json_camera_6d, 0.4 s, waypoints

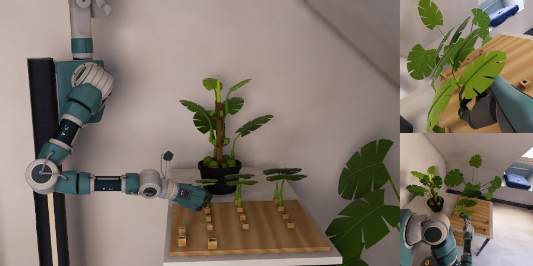R 22 215 1680, 44 27 86, 85 18 -49, 0, tips 15 36 124, 16 56 125, 7 45 63, -10 42 56, -22 42 51. Base. Camera 594, -2 -98 -19
{"arm": {"position": [0.022, 0.215, 1.680], "rotation": [0.282, -0.948, 0.151, 0.853, 0.175, -0.492], "gripper": 0.000, "thumb": [0.015, 0.036, 0.124], "index": [0.016, 0.056, 0.125], "middle": [0.007, 0.045, 0.063], "ring": [-0.010, 0.042, 0.056], "little": [-0.022, 0.042, 0.051]}, "base": [0.000, 0.000, 0.000]}

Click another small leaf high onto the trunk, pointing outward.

{"arm": {"position": [0.024, 0.203, 1.643], "rotation": [0.274, -0.947, 0.166, 0.860, 0.164, -0.483], "gripper": 0.000, "thumb": [0.017, 0.051, 0.118], "index": [0.019, 0.040, 0.119], "middle": [0.006, 0.045, 0.063], "ring": [-0.010, 0.042, 0.056], "little": [-0.021, 0.041, 0.051]}, "base": [0.000, 0.000, 0.000]}
